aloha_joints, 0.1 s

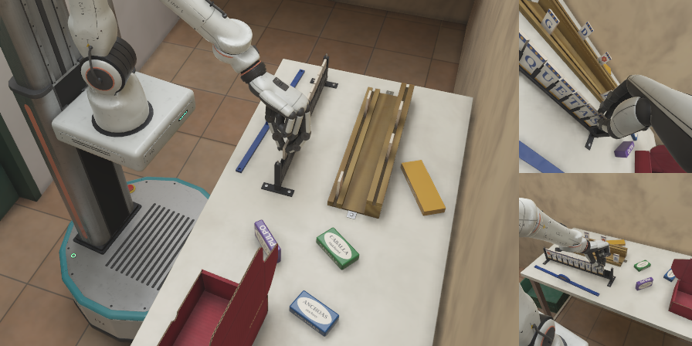R joints -17 -6 139 -81 23 62, 537 59 105, 13 -31 -94, 98 17 8, 2, tips 22 53 176, 33 76 178, 10 75 178, -14 61 79, -31 59 72. Torso joints 503. Base. Camera 934 -836 1118, -31 58 -75, 89 45 -2
[-0.290, -0.105, 2.425, -1.416, 0.410, 1.083, 0.01, 0.022, 0.053, 0.176, 0.033, 0.076, 0.178, 0.010, 0.075, 0.178, -0.014, 0.061, 0.079, -0.031, 0.059, 0.072, 0.503, 0.000, 0.000, 0.000]

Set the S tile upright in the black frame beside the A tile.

[-0.288, -0.094, 2.430, -1.458, 0.405, 1.129, 0.00, 0.023, 0.068, 0.172, 0.032, 0.069, 0.175, 0.009, 0.067, 0.174, -0.014, 0.061, 0.079, -0.030, 0.059, 0.073, 0.503, 0.000, 0.000, 0.000]
